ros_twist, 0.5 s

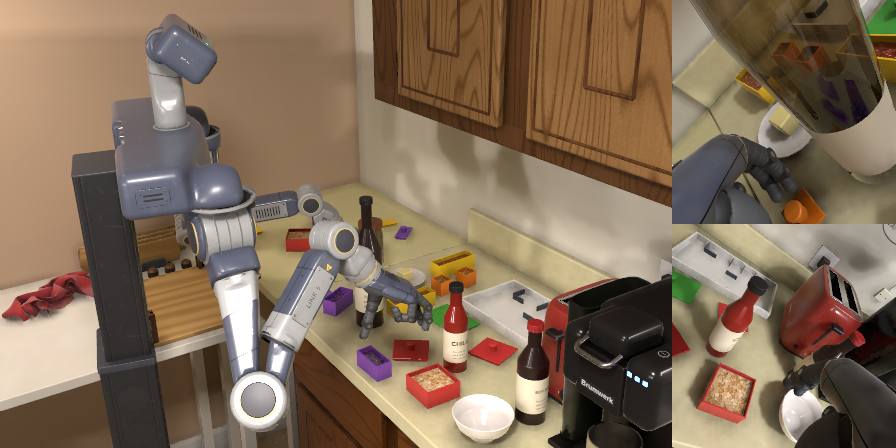R 379 -255 200, 0 0 -100, 100 0 0, 96, tips 15 -12 123, 23 106 124, 6 106 125, -10 40 66, -22 39 60. L 480 317 37, 0 0 -100, -100 7 0, 28, tips 15 -26 124, 24 -68 125, 6 -68 125, -10 -40 66, -21 -39 60. Base. Camera -53 -1490 971, 24 89 -39, 96 -28 -5

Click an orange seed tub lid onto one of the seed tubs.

right_twist: {linear: {x: 0.000, y: 0.000, z: 0.000}, angular: {x: 0.00, y: 0.00, z: 0.00}}
right_gripper: {position: 0.096}
right_thumb: {thumb_x: 0.000, thumb_y: 0.000, thumb_z: 0.000}
right_index: {index_x: 0.000, index_y: 0.000, index_z: 0.000}
right_middle: {middle_x: 0.000, middle_y: 0.000, middle_z: 0.000}
right_ring: {ring_x: 0.000, ring_y: 0.000, ring_z: 0.000}
right_little: {little_x: 0.000, little_y: 0.000, little_z: 0.000}
left_twist: {linear: {x: 0.001, y: 0.000, z: -0.013}, angular: {x: 0.00, y: 0.00, z: 0.00}}
left_gripper: {position: 0.028}
left_thumb: {thumb_x: 0.000, thumb_y: 0.000, thumb_z: 0.000}
left_index: {index_x: 0.000, index_y: 0.000, index_z: 0.000}
left_middle: {middle_x: 0.000, middle_y: 0.000, middle_z: 0.000}
left_ring: {ring_x: 0.000, ring_y: 0.000, ring_z: 0.000}
left_little: {little_x: 0.000, little_y: 0.000, little_z: 0.000}
cmd_vel: {linear: {x: 0.000, y: 0.000}, angular: {z: 0.000}}
